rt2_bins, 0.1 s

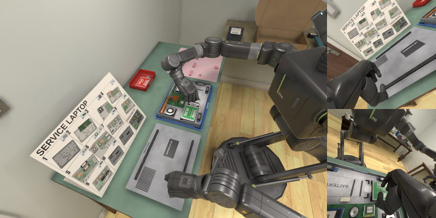R 499 -125 70, -7 4 -100, -69 72 8, 6, tips 18 32 107, 18 62 108, 6 44 74, -10 41 66, -21 40 59. L 595 300 70, 5 -2 -100, -92 38 -6, 11, tips 17 -28 106, 18 -66 108, 7 -43 74, -10 -40 66, -22 -39 59. Base. Camera 637 473 697, 0 -66 -76, -100 3 -3

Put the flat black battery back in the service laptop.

0 128 120 128 128 128 115 237 128 128 128 128 128 128 128 128 128 128 128 128 128 127 129 128 128 128 128 128 128 225 128 128 128 128 128 128 128 128 128 128 128 128 128 128 128 128 128 128
